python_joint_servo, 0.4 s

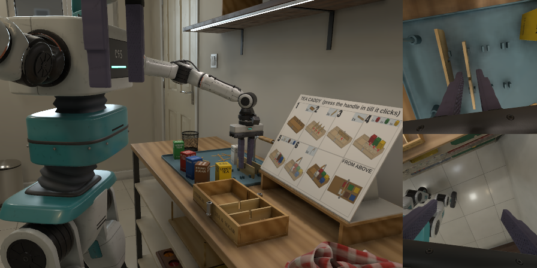R joints 165 74 -125 117 124 -115 45, 288 -359 417, 0 0 -100, 0 -100 0, 128. L joints 78 59 -99 77 88 -70 -42, 493 427 44, 0 0 -100, -87 -49 0, 26. Torso joints 400. Base. Camera 454 -798 432, -11 97 -21, 99 11 1
right.servo_j([2.874, 1.298, -2.177, 2.046, 2.171, -2.010, 0.782])
right.gripper.move(0.128)
left.servo_j([1.368, 1.037, -1.734, 1.346, 1.544, -1.221, -0.731])
left.gripper.move(0.026)
torso.move(0.400)
base.move(0.000, 0.000, 0.000)

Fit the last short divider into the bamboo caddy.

left.gripper.move(0.000)
